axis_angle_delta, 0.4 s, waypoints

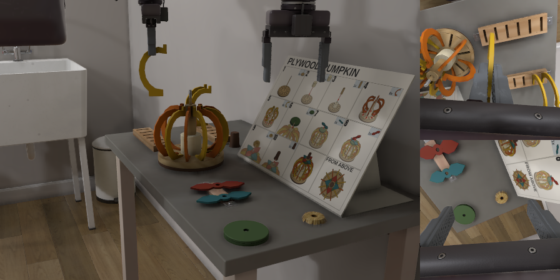R 514 -318 1022, -1 0 -100, 93 -38 -1, 95. L 391 158 1036, 0 1 -100, 30 95 1, 5. Base. Camera -16 -1044 1146, 42 87 -28, 90 -44 0

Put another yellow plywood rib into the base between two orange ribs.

right position: 0.0 -0.1 0.0
left position: -0.4 -9.6 2.9; rotation: -0.03 0.03 -1.00 10.5; gripper: 0.0
base: 0.0 -0.1 0.0
